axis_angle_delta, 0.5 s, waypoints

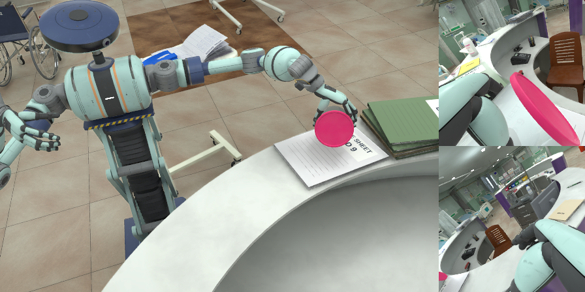R 469 -103 1421, -11 90 -41, 99 10 -4, 96, tips 15 -12 123, 21 106 124, 4 106 125, -13 107 122. L 493 734 1218, 25 -2 -97, -43 -90 -10, 96, tips 15 16 121, 21 -104 125, 4 -99 126, -13 -98 122. Camera 1394 244 2011, -76 8 -65, 21 97 -12

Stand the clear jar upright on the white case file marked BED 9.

right position: 0.1 0.0 0.0
left position: 0.1 -0.1 1.7; rotation: -0.43 -0.90 -0.03 21.5; gripper: 8.8; thumb: -0.3 -2.4 0.4; index: 0.0 2.0 0.4; middle: 0.0 1.5 0.0; ring: 0.0 0.5 0.0
